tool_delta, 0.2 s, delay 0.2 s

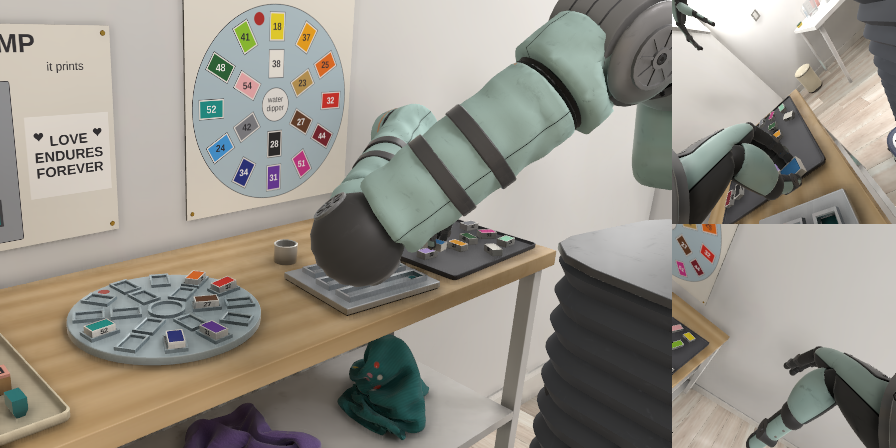R 436 90 1300, 0 100 0, -55 0 84, 81, tips 13 -10 103, 18 89 104, 3 90 105. L 171 336 975, 3 100 4, -56 5 -83, 14, tips 12 -26 104, 17 -52 105, 3 -53 105. Base. Camera 1199, 2 31 95, 100 -5 0

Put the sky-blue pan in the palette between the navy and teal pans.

R501500500 L463601495500498449486t502484495i500511496m500504498 B500500500
